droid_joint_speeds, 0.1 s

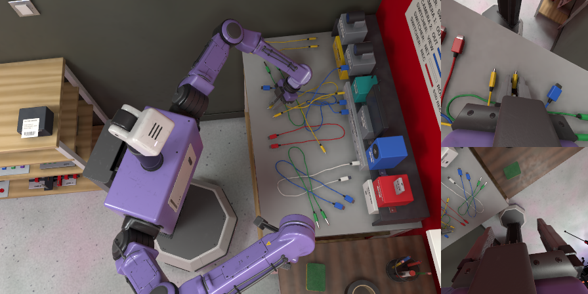R joints 139 26 66 82 90 121 -172, 490 -114 436, 0 0 -100, 0 -100 0, 94. L joints 135 86 11 89 -38 -98 -118, 310 498 19, -39 -32 -87, -63 78 0, 16. Torso joints 817. Base. Camera 423 -266 1528, -17 32 -93, 95 31 -7

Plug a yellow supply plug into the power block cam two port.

[0.00, -0.01, 0.00, -0.01, 0.00, 0.00, 0.00, 0.00, -0.03, -0.02, 0.01, -0.01, 0.02, 0.02, -0.03, 1.00, 0.000, 0.000, 0.000, 0.00]
